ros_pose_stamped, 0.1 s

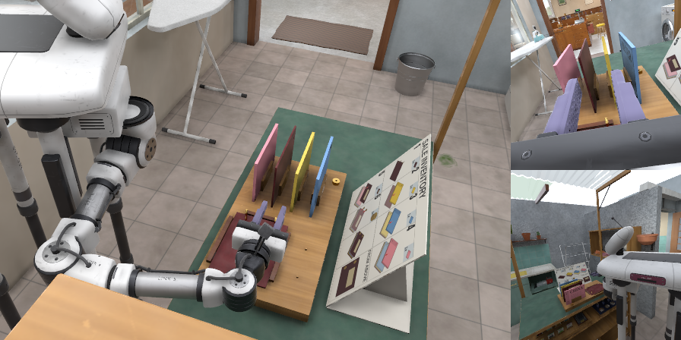R 581 -232 191, 40 92 3, 92 -40 0, 34. Camera 437 -936 916, 10 75 -65, 99 -9 6
pose: {position: {x: 0.5812, y: -0.2325, z: 0.1907}, orientation: {x: -0.583, y: -0.381, z: -0.600, w: 0.394}}
gripper: {position: 0.0335}

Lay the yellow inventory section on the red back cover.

pose: {position: {x: 0.5872, y: -0.2225, z: 0.1877}, orientation: {x: -0.584, y: -0.381, z: -0.599, w: 0.394}}
